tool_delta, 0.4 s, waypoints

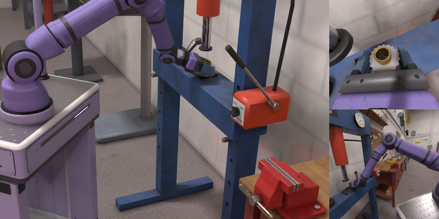R 210 814 2076, 92 35 14, 15 1 -99, 65. Camera 877, 1 44 90, 100 -3 0

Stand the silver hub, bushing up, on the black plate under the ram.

R498447503500500500489
